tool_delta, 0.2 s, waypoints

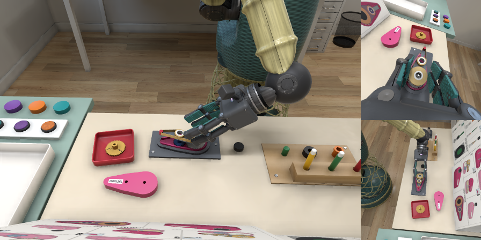R 34 446 436, -79 61 4, 4 -1 100, 44. Camera 1311, 0 69 72, 100 1 0

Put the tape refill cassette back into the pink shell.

R501500502499490501491
